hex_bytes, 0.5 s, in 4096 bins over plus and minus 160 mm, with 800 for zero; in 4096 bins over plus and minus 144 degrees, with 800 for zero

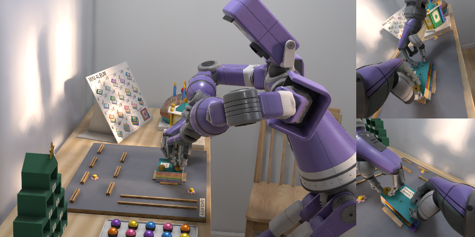R 30 687 1837, 9 94 -33, -97 0 -26, 13, tips 15 33 124, 23 61 125, 6 60 125, -10 41 66. L 42 683 1743, -4 100 2, 55 4 -84, 15, tips 15 -31 124, 24 -60 125, 6 -62 125, -10 -42 56. Base. Camera 763, 2 28 96, 100 -6 0

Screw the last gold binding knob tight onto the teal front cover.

800800800800800800DA480080080080080080080080E7FF8008008007F3807806805811973FF88008008008008008008038117FA8007F47F4800800800
